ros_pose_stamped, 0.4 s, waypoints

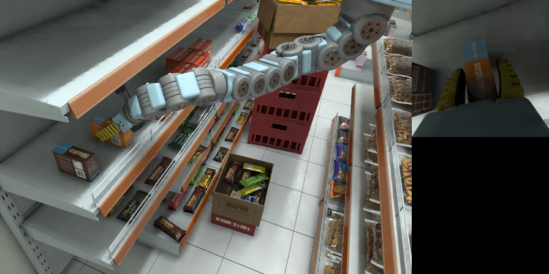R 436 766 815, 66 35 -67, 47 -88 0, 65. Base. Camera -321 1034 1411, 58 -52 -63, -64 -77 4
pose: {position: {x: 0.4356, y: 0.7663, z: 0.8150}, orientation: {x: -0.886, y: -0.221, z: -0.395, w: 0.098}}
gripper: {position: 0.0652}
base: {forward: 0.0000, left: 0.0000, turn_left: 0.000}

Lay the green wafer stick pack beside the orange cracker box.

pose: {position: {x: 0.3491, y: 0.7218, z: 0.8689}, orientation: {x: -0.850, y: -0.213, z: -0.468, w: 0.117}}
gripper: {position: 0.0646}
